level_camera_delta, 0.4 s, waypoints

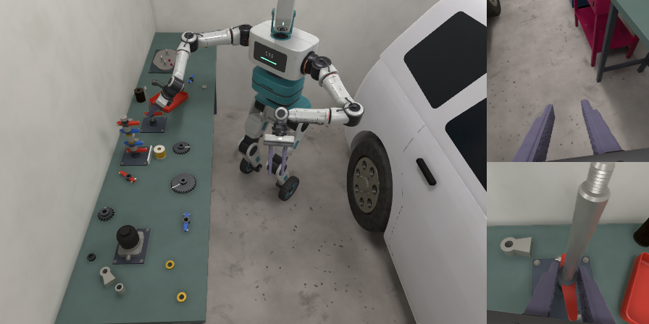R -455 1036 1288, -63 77 11, 17 0 99, 30. L 185 1015 866, -4 76 -64, -100 0 6, 44. Base. Camera 1129, 3 74 67, 100 -4 0

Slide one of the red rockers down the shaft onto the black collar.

R500534500500499500515 L500500500500500500500 B500500500
